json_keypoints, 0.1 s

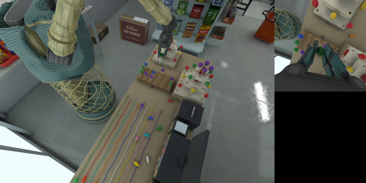R 708 -162 1042, 0 0 -100, 93 -38 0, 24. Base. Camera 456 -845 1704, 6 51 -86, 100 -9 2
{"arm": {"points": [708.7, -161.6, 1162.2, 687.9, -153.3, 1042.3, 728.3, -169.7, 1042.1]}, "base": [0.0, 0.0, 0.000]}

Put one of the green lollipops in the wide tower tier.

{"arm": {"points": [700.2, -111.6, 1162.6, 680.1, -104.6, 1042.8, 718.4, -115.7, 1042.4]}, "base": [-0.1, 0.0, 0.000]}
